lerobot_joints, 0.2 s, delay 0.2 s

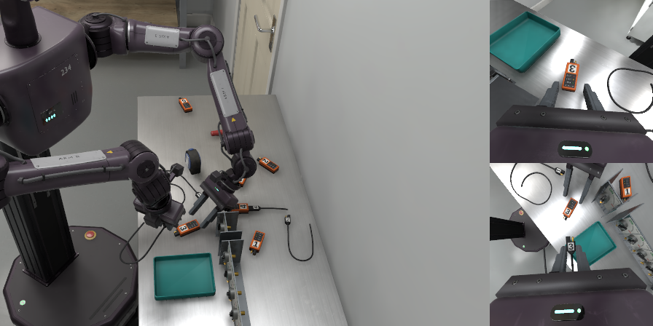R joints 111 30 -112 98 -61 24 -114, 496 -54 180, -3 27 -96, 99 10 0, 17. L joints 93 33 -134 76 -21 52 -141, 498 107 30, -28 -66 -69, -92 40 0, 48. Torso joints 773. Base. Camera 947 -663 1182, -28 65 -71, 87 48 10
{"right_j1.pos": 110.8, "right_j2.pos": 30.0, "right_j3.pos": -112.3, "right_j4.pos": 97.6, "right_j5.pos": -61.0, "right_j6.pos": 23.5, "right_j7.pos": -114.4, "right_grip.pos": 15, "left_j1.pos": 92.8, "left_j2.pos": 33.0, "left_j3.pos": -133.9, "left_j4.pos": 76.2, "left_j5.pos": -21.3, "left_j6.pos": 51.7, "left_j7.pos": -141.3, "left_grip.pos": 44, "t1.pos": 773.3, "forward.pos": 0.0, "left.pos": 0.0, "turn_left.pos": 0.0}

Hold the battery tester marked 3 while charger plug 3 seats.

{"right_j1.pos": 110.8, "right_j2.pos": 30.0, "right_j3.pos": -112.3, "right_j4.pos": 97.6, "right_j5.pos": -61.0, "right_j6.pos": 23.5, "right_j7.pos": -114.4, "right_grip.pos": 0, "left_j1.pos": 91.1, "left_j2.pos": 32.0, "left_j3.pos": -133.3, "left_j4.pos": 75.9, "left_j5.pos": -20.5, "left_j6.pos": 50.2, "left_j7.pos": -140.8, "left_grip.pos": 44, "t1.pos": 773.4, "forward.pos": 0.0, "left.pos": 0.0, "turn_left.pos": 0.0}
